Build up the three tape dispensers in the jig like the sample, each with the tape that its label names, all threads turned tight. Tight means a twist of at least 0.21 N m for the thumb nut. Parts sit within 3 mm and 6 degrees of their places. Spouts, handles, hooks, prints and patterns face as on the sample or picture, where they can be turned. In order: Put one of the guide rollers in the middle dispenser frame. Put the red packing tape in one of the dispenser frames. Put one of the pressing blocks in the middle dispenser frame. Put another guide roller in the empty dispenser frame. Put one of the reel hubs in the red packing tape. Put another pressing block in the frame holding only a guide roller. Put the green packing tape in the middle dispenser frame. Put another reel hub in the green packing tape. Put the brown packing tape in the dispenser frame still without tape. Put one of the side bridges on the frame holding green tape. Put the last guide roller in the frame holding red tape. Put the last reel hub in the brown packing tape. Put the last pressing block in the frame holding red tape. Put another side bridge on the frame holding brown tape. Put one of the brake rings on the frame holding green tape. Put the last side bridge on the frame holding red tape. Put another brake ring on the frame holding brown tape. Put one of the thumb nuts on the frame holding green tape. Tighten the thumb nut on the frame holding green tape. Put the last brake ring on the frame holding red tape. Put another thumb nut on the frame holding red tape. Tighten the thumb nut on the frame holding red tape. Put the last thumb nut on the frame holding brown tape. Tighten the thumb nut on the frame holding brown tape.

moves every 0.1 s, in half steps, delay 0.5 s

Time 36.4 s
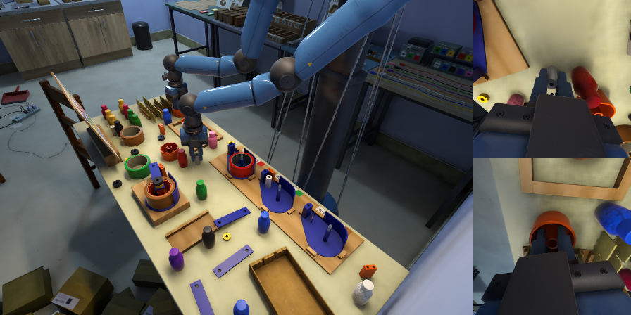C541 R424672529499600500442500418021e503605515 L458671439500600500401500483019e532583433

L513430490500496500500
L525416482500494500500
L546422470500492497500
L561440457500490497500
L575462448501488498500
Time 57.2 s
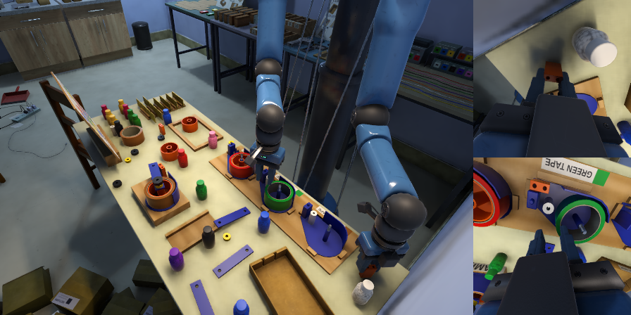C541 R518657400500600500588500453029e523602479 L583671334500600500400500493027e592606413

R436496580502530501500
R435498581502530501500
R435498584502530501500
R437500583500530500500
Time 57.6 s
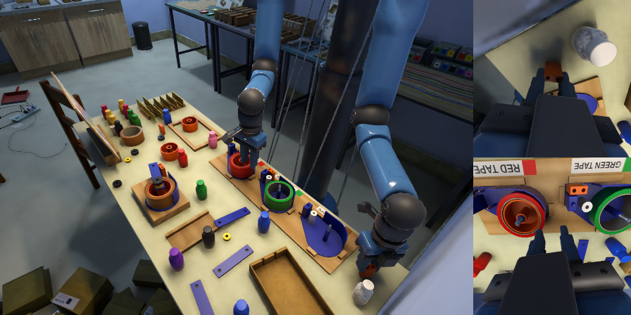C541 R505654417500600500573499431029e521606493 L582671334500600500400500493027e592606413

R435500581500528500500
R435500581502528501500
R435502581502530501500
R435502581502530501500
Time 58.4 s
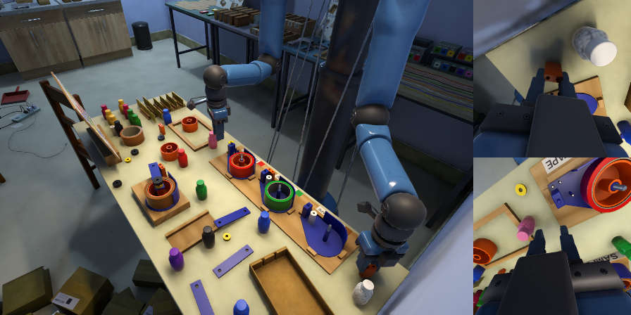C541 R477653454501600499534499406029e527607514 L583671334500600500400500493027e592606413

R435508581502532501500
R434510580502534501500
R439514574502534501500
R446518565502534501500
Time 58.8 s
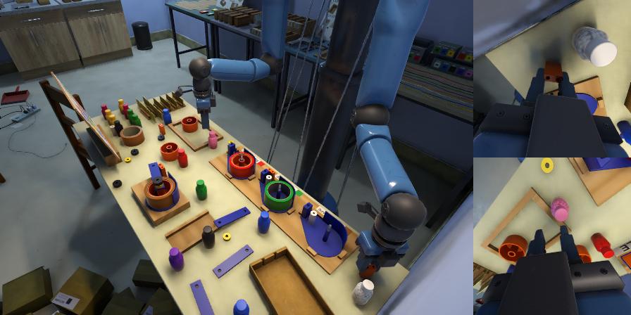C541 R462654472501600499511499401029e529607514 L583671334500600500400500493027e592606413

R460520548502530501500
R475518526502522501500
R488512511502512501500
hold
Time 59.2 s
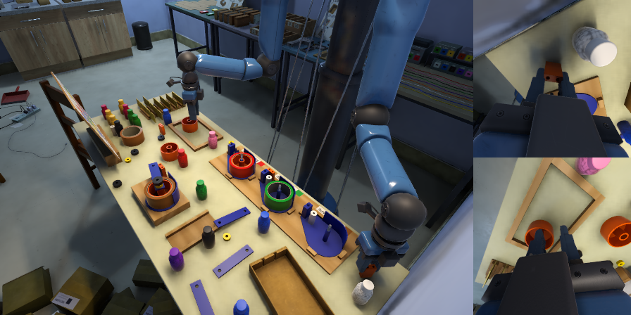C541 R448655490501600499486499401029e525608511 L583671334500600500400500493027e592606413

R500500500502502501500
hold
hold
R500508500
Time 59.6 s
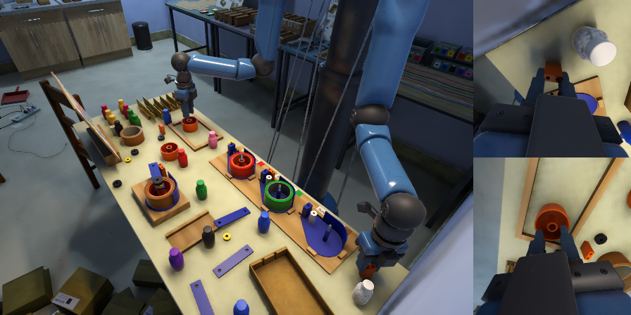C541 R441660498500600499466499406029e520607510 L582671334500600500400500493027e592606413

R501518498
R503532497
R501546498
R503546500
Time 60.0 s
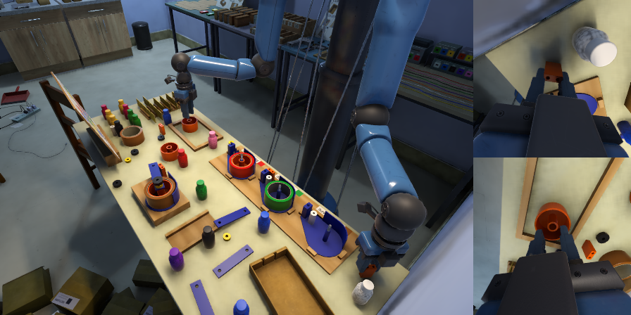C541 R441660499500600500465500406029e520607510 L583671334500600500400500493027e592606413

R502534501
R500520500
hold
hold
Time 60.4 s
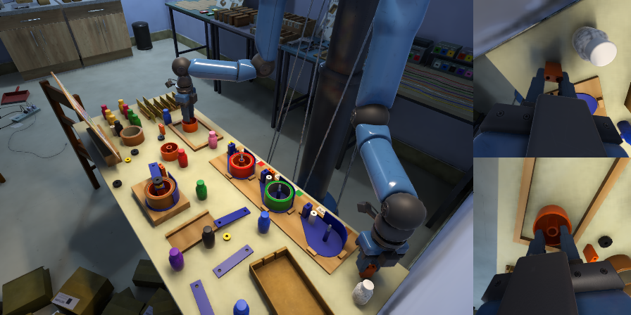C541 R441665498500600500465500406029e520607510 L583671334500600500400500493027e592606413

R500498500500500500471
hold
hold
hold
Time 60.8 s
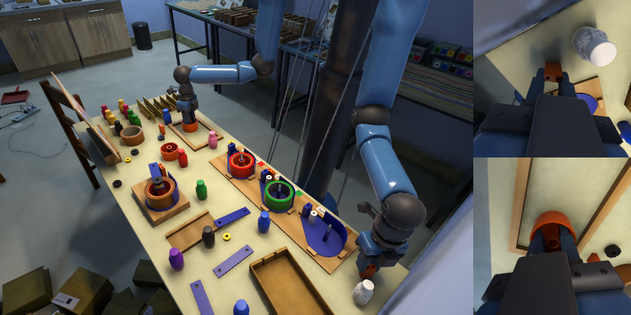C541 R442672498500600500465500406029e520607510 L583671334500600500400500493027e592606413

hold
hold
hold
hold
R500478500
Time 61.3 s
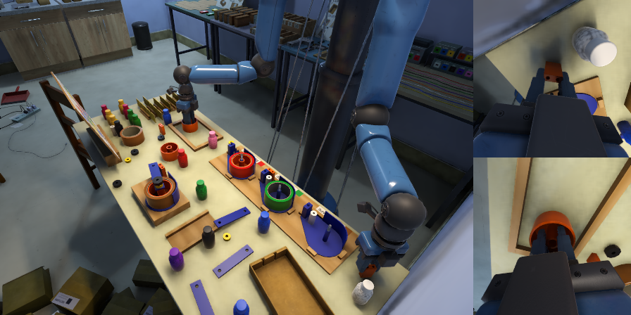C541 R441672498500600500465500406020e520607510 L583671334500600500400500493027e592606413

R503454497500502500500
R510430490500506500500
R519416480500510500500
R533422463501512498500
R546438445500514497500
R556460432498516499500
R563480427498516499500
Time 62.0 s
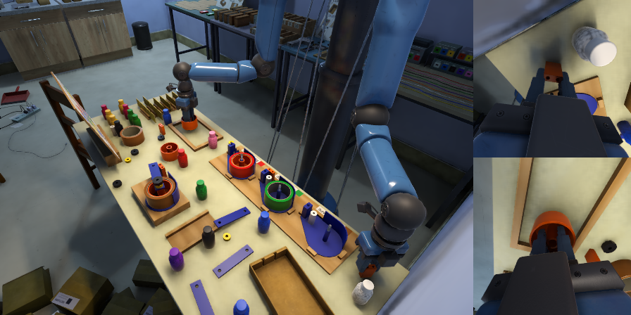C541 R442667498500600500465500407020e521607511 L582671334500600500400500493027e592606413

R565492424498516499500
R567498423498516499500
R566502420500514500500
R566502420500514500500
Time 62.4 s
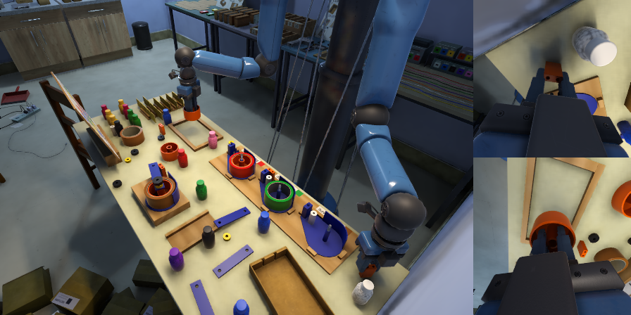C541 R448650490500600500456500410020e524608511 L583671334500600500400500493027e592606413

R565500421498514499500
R565500421498514499500
R565502421498514499500
R567502423498514499500
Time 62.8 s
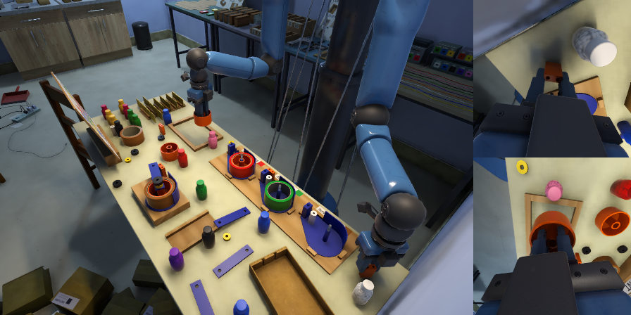C541 R462648474500600500446500416020e529607514 L583671334500600500400500493027e592606413

R565500421498514499500
R566500420498514499500
R566500420498514499500
R566502420498514499500
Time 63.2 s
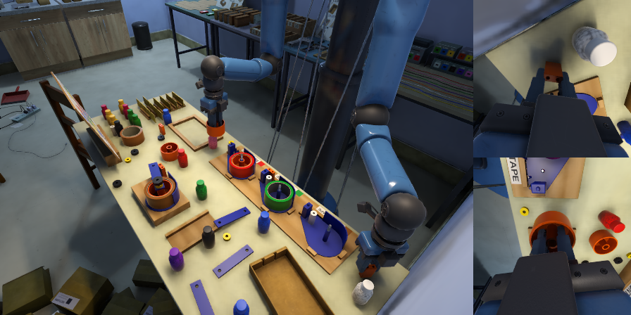C541 R477648456499600501437500422020e528607515 L583671334500600500400500493027e592606413

R566502420498514499500
R565500421498514499500
R565500421498516499500
R566500420498516499500
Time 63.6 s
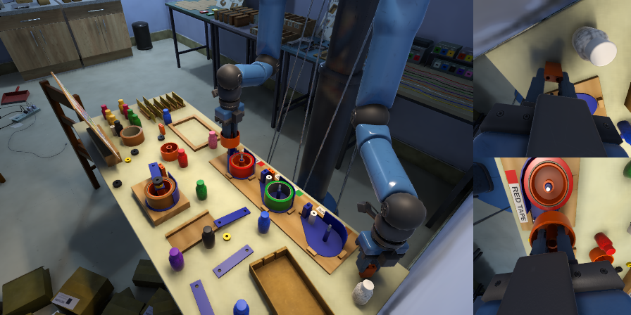C541 R491648439499600501429500429020e524607510 L583671334500600500400500493027e592606413

R565500421500514500500
R567500423500516500500
R565502424498518499500
R559502429498518499500
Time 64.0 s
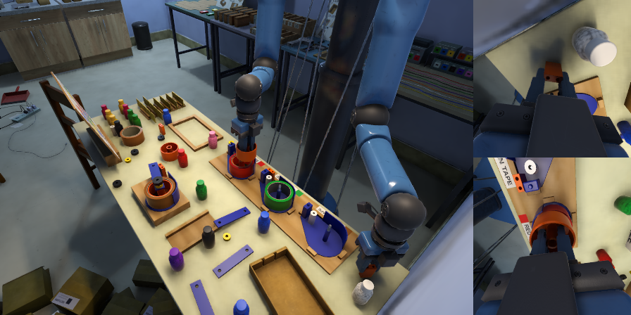C541 R506648422499600500422500437020e522607498 L583671334500600500400500493027e592606413

R541500451498514499500
R523500472498510499500
R510502488500508500500
R505500494
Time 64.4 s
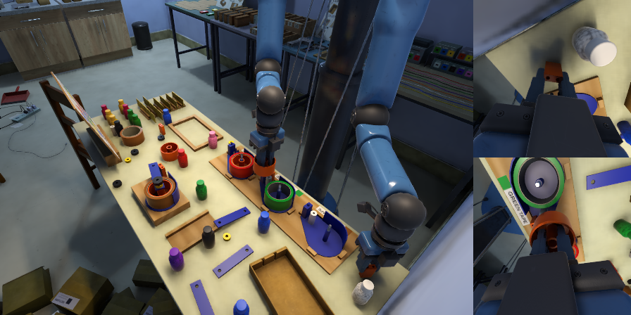C541 R520648405499600500415500447020e524603483 L583671334500600500400500493027e592606413

hold
R500500500498500499500
R500500500
hold
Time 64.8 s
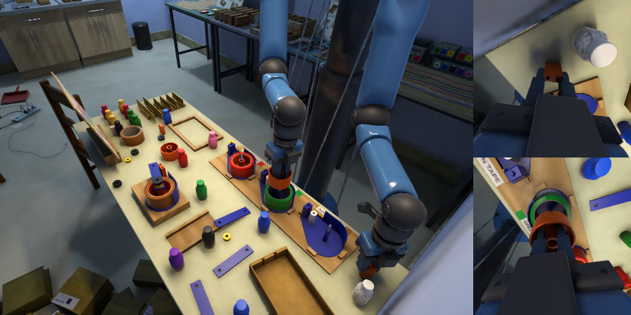C541 R530649393500600500410500457020e526599473 L583671334500600500400500493027e592606413

R500500500
R500510500
R500524500
R500532500
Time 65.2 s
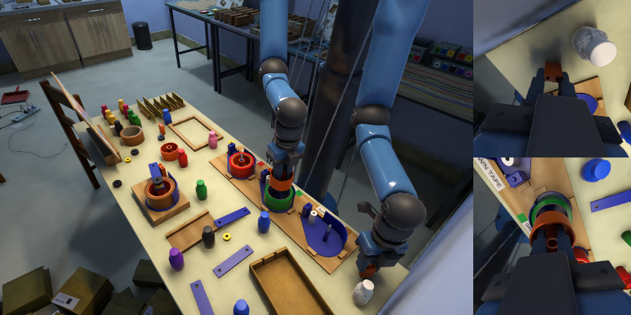C541 R531649393500600500409500458020e527599472 L583671334500600500400500493027e592606413

R500532500
R502526501
R500520503
R500522500
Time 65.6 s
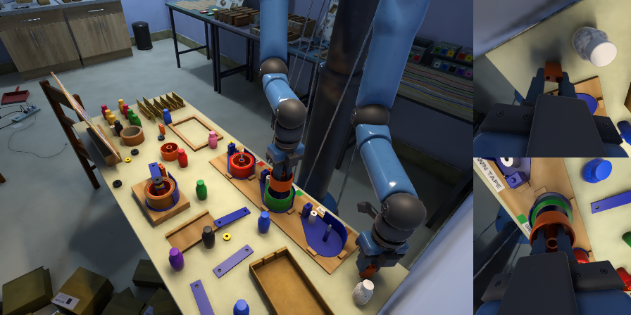C541 R531650392500600500409500458020e527599472 L583671334500600500400500493027e592606413

R500530500
R500542500
R500554500
R500546500
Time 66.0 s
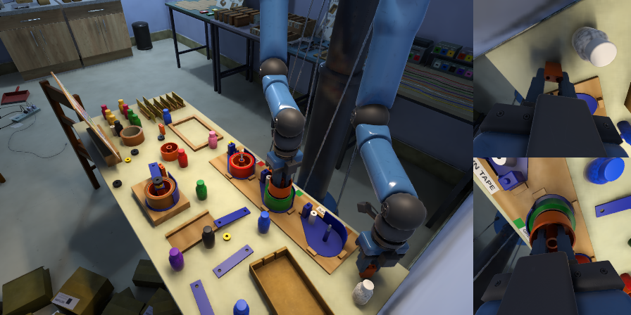C541 R531656392500600500409500458020e527599472 L583671334500600500400500493027e592606413

R499530502500500500500
R499516502
hold
hold
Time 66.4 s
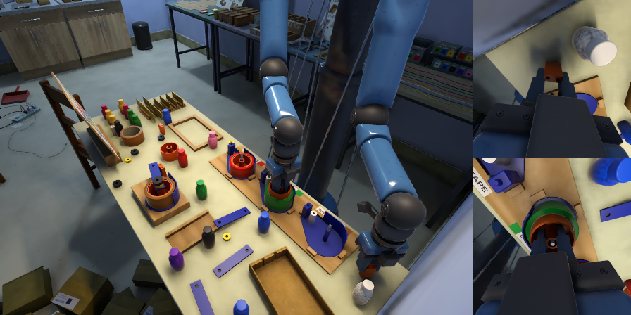C541 R531664392500600500409500458020e527599472 L583671334500600500400500493027e592606413

hold
R500510503500500500510
R500510503500500500508
hold
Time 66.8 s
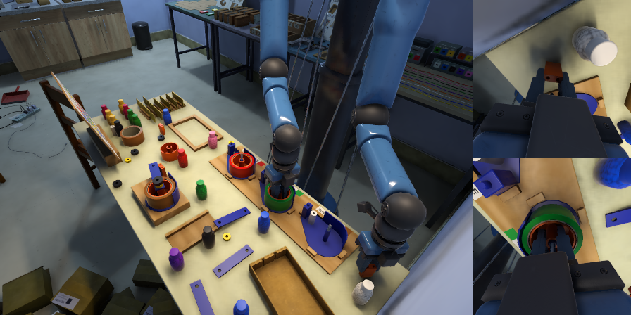C541 R531669392500600500409500458020e527598471 L583671334500600500400500493027e592606413

R500510503
R500486497 L500488500
R501462498 L499468502500502500500
R500442503 L496444507500508500500
R500428503 L493422518500516500500
R493436505500502500500 L484422531500524500500
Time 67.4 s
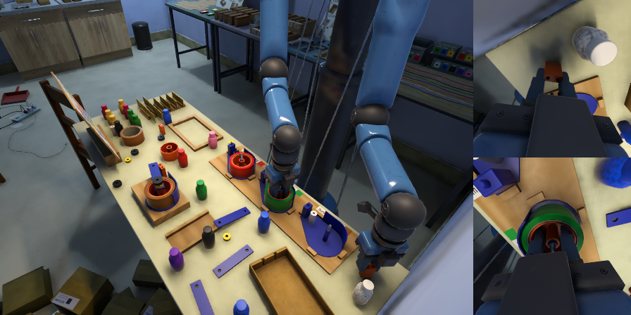C541 R531670393500600500409500458030e527598471 L583671334500600500400500493027e592606413

R482460509500506500500 L476440545500530500500
R461478522500508500500 L471462557501532498500
R434486539500510500500 L466480566503534500500
R417492550503510500500 L464492569502534501500
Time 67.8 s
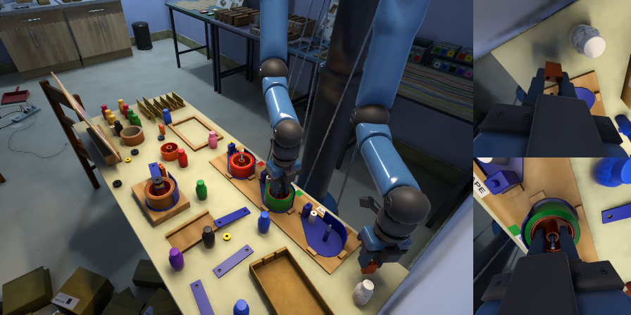C541 R531663392500600500409500458028e527599472 L582664334500600500400500495027e592606414

R411494554502510501500 L463498570500534500500
R410496555500510500500 L463500573500534500500
R410498555500510500500 L464502572502534501500
R408498554500508500500 L465504570502534501500
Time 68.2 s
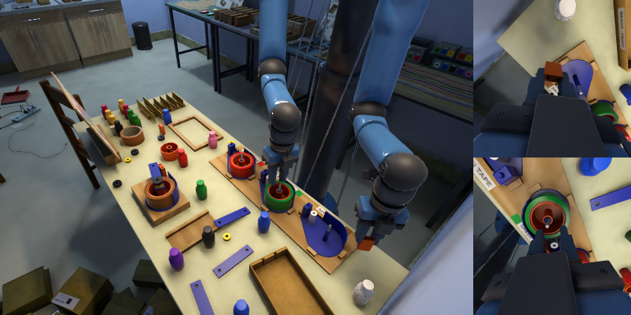C541 R528653394500600499408500461028e525600475 L578651342500600499401500513027e592607421

R408498554502508501500 L465504567500534500500
R408498554502510501500 L466504563500534500500
R408498554502508501500 L471508557502534501500
R408500554500508503500 L478508542502528501500
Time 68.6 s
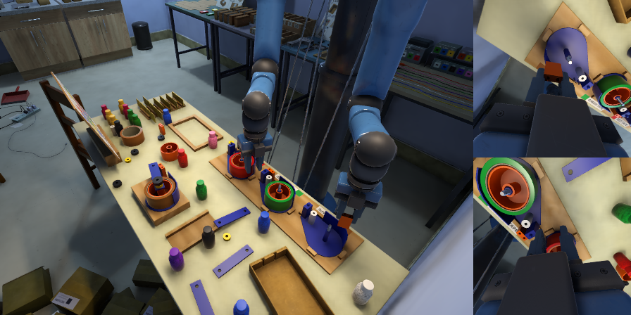C541 R507651407501600500405500469028e520603485 L569649359501600500409501542027e595607433

R408500554500508503500 L488508524502520501500
R408500554500508500500 L495508509500512500500
R408500554500508500500 L497504503500506500500
R408500554502508501500 L499502502
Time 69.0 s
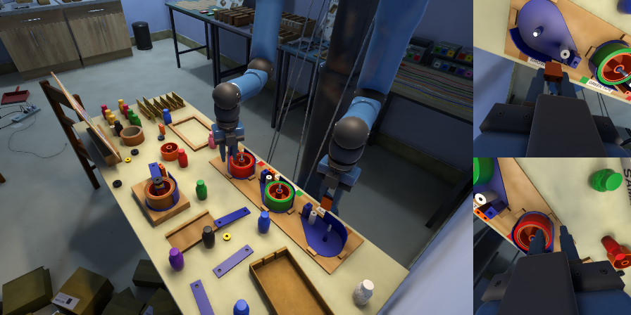C541 R489651417501600500403501475028e517605492 L562650373501600499421501562027e602606442

R408500554502508501500
R408500554500508503500
R408502554502508501500
R408502554502510501500
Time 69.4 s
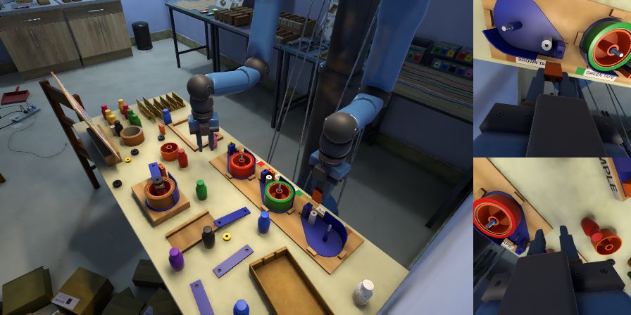C541 R466651431501600500402501482028e513605495 L558652381500600500435500576027e605605444

R408502554500510500500
R408504554500508500500
R408506554500508503500
R408506554500510503500
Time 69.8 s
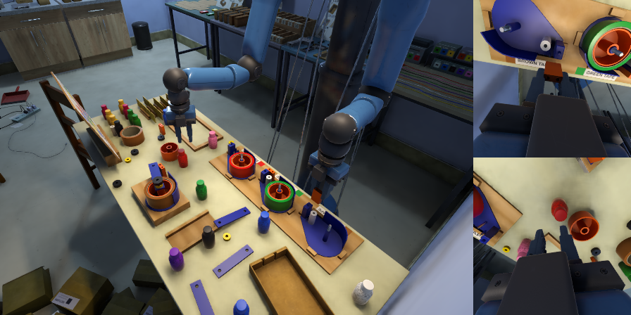C541 R446651443500600500401500488028e506604495 L558652381500600500436500577027e605605444

R408508554502510501500
R410512552502510501500
R414518551500510500500
R427524544499510502500
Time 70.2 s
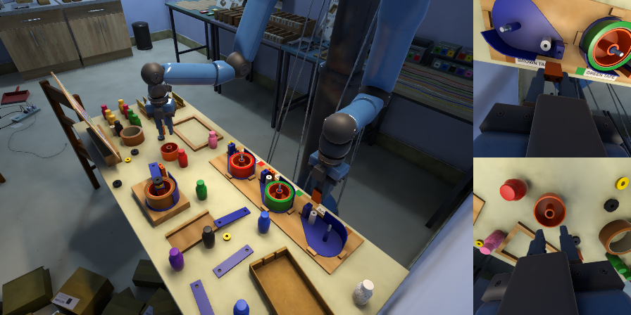C541 R426652455501600500400501495028e495601494 L558652381500600500436500577027e605605444

R450528529500510503500
R474524515502506501500
R492510504
hold
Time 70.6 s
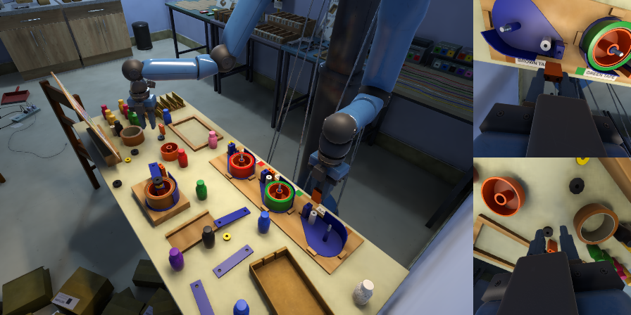C541 R405654467501600500400501502028e480594495 L558652381500600500436500577027e605605444

hold
hold
R500522500 L500516500
R500546500 L500532500
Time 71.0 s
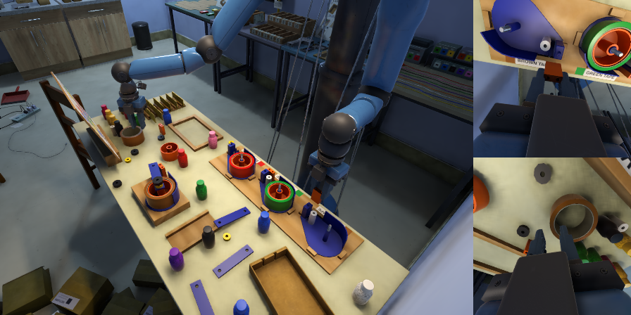C541 R394660475501600500400501509028e469587496 L558652381500600500436500577027e605605444

R500552500 L500542500
R498546499500502500472 L500544500
R498528499 L500534500
L500522500
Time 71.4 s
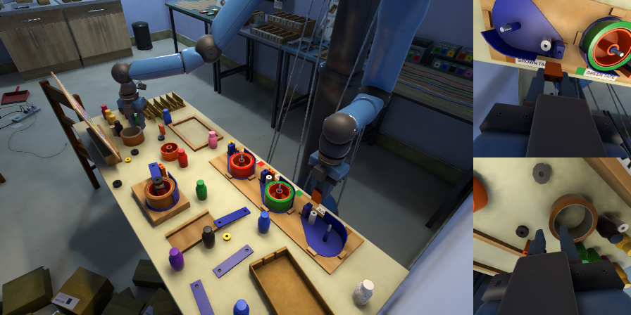C541 R394660474500600500400500509028e469587496 L558652381500600500436500577027e605605444

L502518501
L502520501
L502520501
L500516500
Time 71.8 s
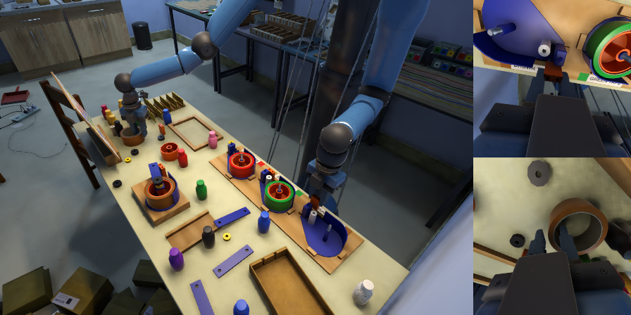C541 R393671474501600500400501509028e465583494 L558661381500600500436500577027e606605445

hold
L500502500
hold
hold
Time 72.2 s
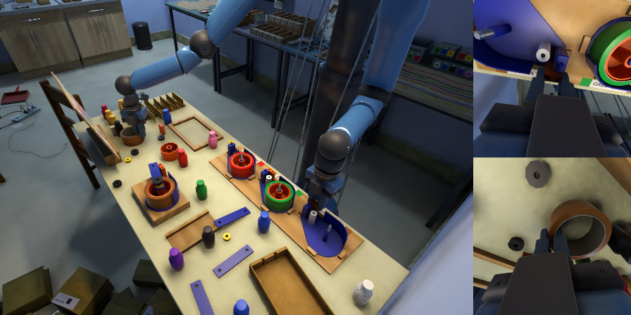C541 R393672474500600500400500510011e464583494 L558666381500600500436500577027e606605445

L500502500500500500510
L500502500500500500508
hold
hold
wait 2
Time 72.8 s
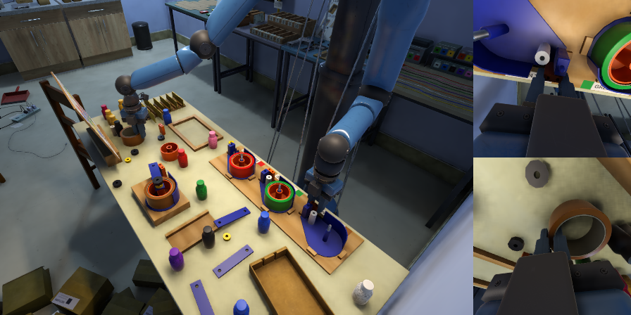C541 R393672474500600500400500510011e464583494 L558668381500600500436500577027e606605445

R500488500 L500492500
R500468500 L500478500
R500442500 L500464500
R503420500 L502452501
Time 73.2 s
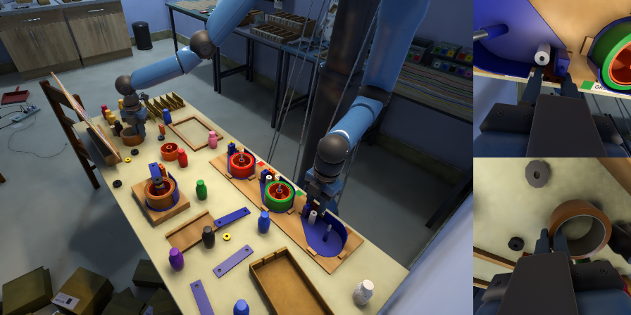C541 R393672474500600500400500510011e465583494 L558668381500600500436500577035e606605445

R503420500 L502452501
R502442501 L502462501
R500466500 L500478500
R498482499 L498492499
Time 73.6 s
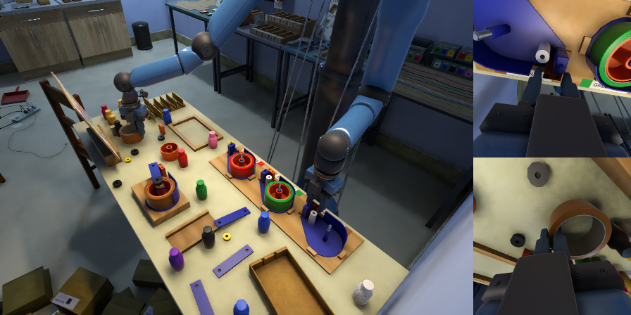C541 R393669474500600500400500510011e466584495 L558666381500600500436500577035e606605445

R498492499 L498498499
R500496500
hold
hold
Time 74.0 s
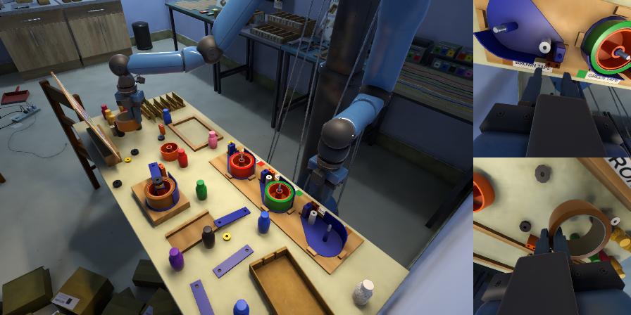C541 R394653474500600500400500510011e470588496 L558656381500600500436500577035e606605445

hold
B499502500
B497509500
B494520500
